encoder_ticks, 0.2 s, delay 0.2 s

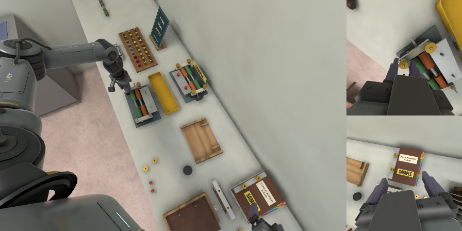R joints -34 -7 24 135 -44 -61 25, 331 -300 202, 57 0 -82, 0 -100 0, 94. L joints 45 68 -79 71 -55 -5 105, 387 561 80, 0 1 -100, 27 -96 0, 31. Torso joints 595. Base. Head 42 69. Camera 202 37 902, 27 24 -93, 66 -75 0
1667,1973,2317,3589,1552,1352,2328,94,2558,2819,1148,2853,1423,1989,3245,31,595,0,0,2048,2521,2830

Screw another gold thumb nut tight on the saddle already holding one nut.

1667,1973,2317,3589,1552,1352,2328,94,2557,2817,1148,2849,1425,1990,3242,31,595,0,0,2048,2520,2830
